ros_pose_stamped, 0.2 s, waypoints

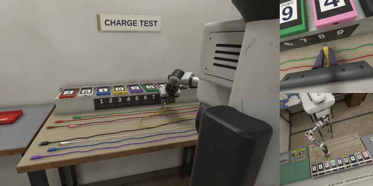R 801 -199 46, 58 -8 -81, -15 -99 -1, 15. Base. Camera 54 271 410, 87 -36 -33, -38 -92 0
pose: {position: {x: 0.8010, y: -0.1993, z: 0.0461}, orientation: {x: 0.948, y: -0.074, z: 0.308, w: 0.021}}
gripper: {position: 0.0149}
base: {forward: 0.0000, left: 0.0000, turn_left: 0.000}

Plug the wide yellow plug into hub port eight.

pose: {position: {x: 0.8081, y: -0.1989, z: 0.0476}, orientation: {x: 0.948, y: -0.074, z: 0.308, w: 0.021}}
gripper: {position: 0.0000}
base: {forward: 0.0000, left: -0.0001, turn_left: 0.000}
